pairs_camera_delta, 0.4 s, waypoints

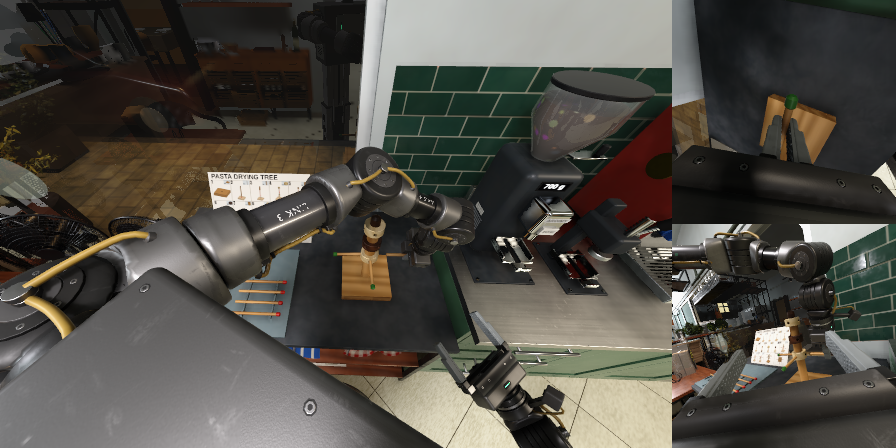R 267 234 484, -52 -78 36, 85 -40 35, 110. L 235 104 754, -8 36 93, -3 93 -37, 9. Base. Camera 1611, 0 -66 -75

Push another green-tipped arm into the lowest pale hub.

R: position x=+0 y=+0 z=+0 | L: position x=-12 y=-1 z=+5 rotation rx=+0.0 ry=+0.1 rz=+0.0 grip=-9 | base forward=+0 left=+0 turn_left=+0.0
